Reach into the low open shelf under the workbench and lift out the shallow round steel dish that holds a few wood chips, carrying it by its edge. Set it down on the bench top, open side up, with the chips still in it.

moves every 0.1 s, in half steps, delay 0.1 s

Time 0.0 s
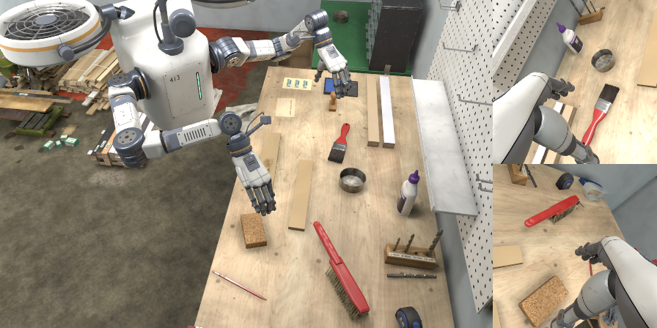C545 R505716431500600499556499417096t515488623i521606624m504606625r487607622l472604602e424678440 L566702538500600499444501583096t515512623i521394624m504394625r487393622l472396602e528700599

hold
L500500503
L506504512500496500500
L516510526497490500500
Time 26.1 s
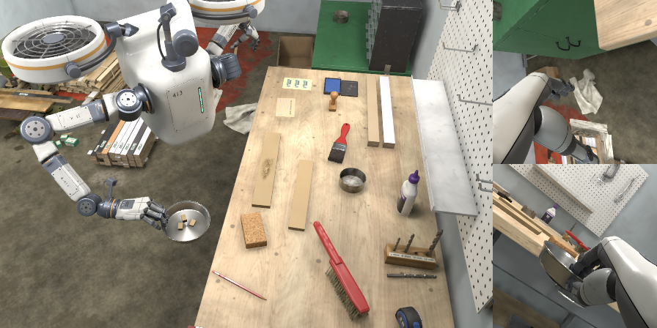C545 R431751439569572494572431494000t516542623i522554626m505555624r488560620l472552609e344688472 L493737673457588519415468458096t515512623i521394624m504394625r487393622l472396602e456719613

R500470500e503464495 L499472502e501468496
R500476500e503472495 L500480500e500476497
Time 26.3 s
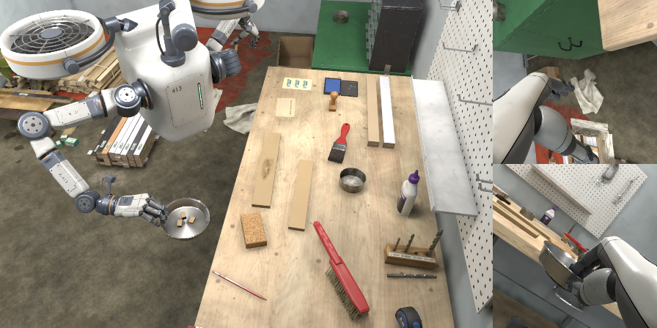C545 R431747439569573494572431494000t516542623i522554626m505555624r488560620l472552609e345684472 L493734673457588519415468458096t515512623i521394624m504394625r487393622l472396602e456715613

R500484500e501484498 L500486500e498484499
R500488500e500494500 L500492500
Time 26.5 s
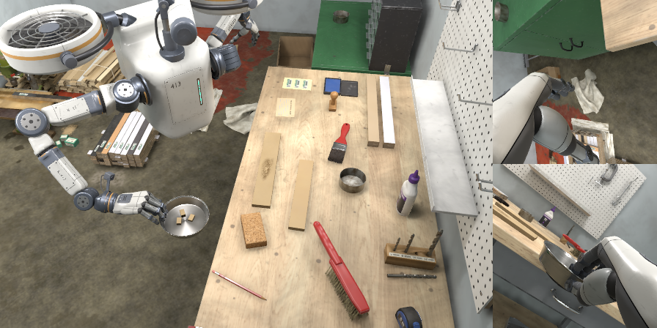C545 R431745439569572494572431494000t516542623i522554626m505555624r488560620l472552609e345681471 L493731673457588519415468458096t515512623i521394624m504394625r487393622l472396602e456713613

hold
L500498500
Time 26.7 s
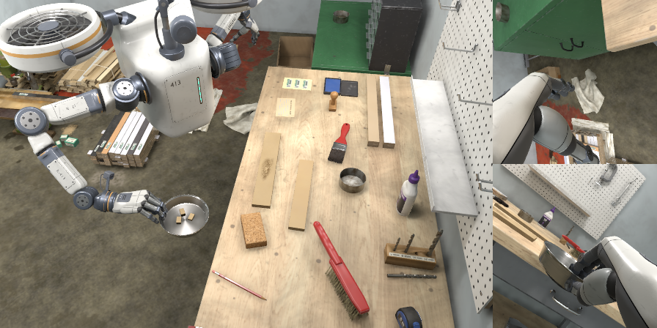C545 R431744439569572494572431494000t516542623i522554626m505555624r488560620l472552609e345680471 L493730673457588519415468458096t515512623i521394624m504394625r487393622l472396602e456711612

hold
hold
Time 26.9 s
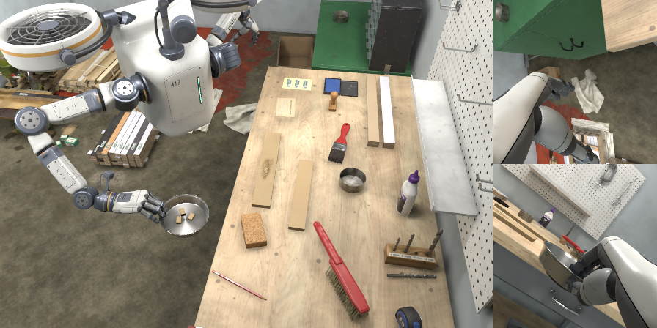C545 R431744439569572494572431494000t516542623i522554626m505555624r488560620l472552609e345680471 L493730673457588519415468458096t515512623i521394624m504394625r487393622l472396602e456711612

hold
R504480498496500495500
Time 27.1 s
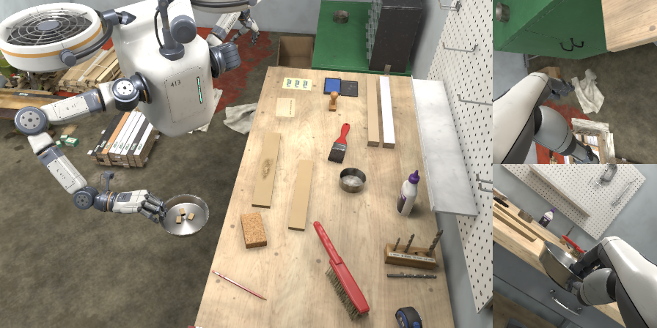C545 R431744439569572494572431494000t516542623i522554626m505555624r488560620l472552609e345680471 L493730673457588519415468458096t515512623i521394624m504394625r487393622l472396602e456711613

R515464493494500491500
R539460479494502491500
